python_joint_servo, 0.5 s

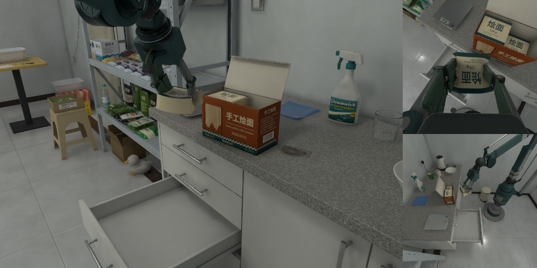R joints 19 2 115 4 59 -7, 765 -237 1111, 51 -12 -85, -23 -97 -1, 75. Torso joints 57. Camera -128 -455 1369, 90 16 -40, 16 -99 -3
arm.servo_j([0.334, 0.030, 2.002, 0.068, 1.024, -0.119])
arm.gripper.move(0.075)
torso.move(0.057)

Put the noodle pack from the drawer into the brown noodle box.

arm.servo_j([0.396, 0.116, 1.924, -0.114, 1.018, 0.205])
arm.gripper.move(0.074)
